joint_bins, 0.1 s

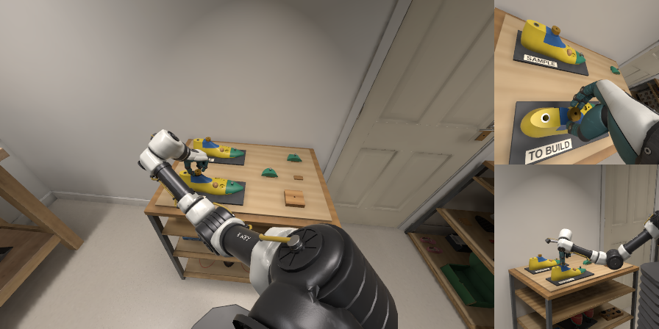R joints 44 12 72 -29 -107 75, 539 -433 918, 0 0 -100, -5 -100 0, 29, tips 15 25 124, 24 67 125, 6 70 125, -10 42 57, -22 42 51. Torso joints 324. Base. Head -56 38. Camera 67 -75 1435, 41 -65 -64, -82 -57 4

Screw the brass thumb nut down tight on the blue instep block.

118 133 145 142 137 102 80 128 128 128 128 128 129 128 128 128 128 129 131 129 127 131 128 128 128 128 128 128
